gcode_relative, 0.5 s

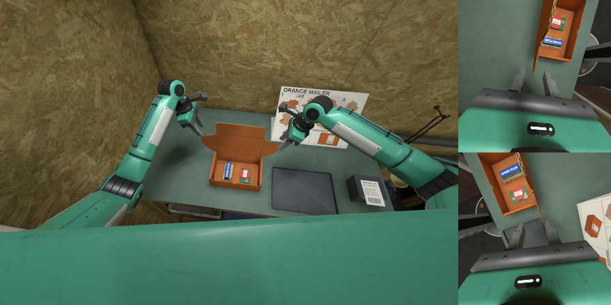R 546 -246 242, 7 30 -95, 94 -34 -4, 43. L 633 95 247, -7 -34 -94, -98 18 1, 38. Base. Head -3 58. Camera 126 -6 851, 53 -3 -85, -5 -100 0

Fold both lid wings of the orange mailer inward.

T1 G91 G1 X19.7 Y-0.2 Z1.0 A1.2 B-1.5 C7.6 S39.7
T2 G91 G1 X-0.3 Y0.0 Z0.3 A0.1 B0.1 C-0.2 S38.3
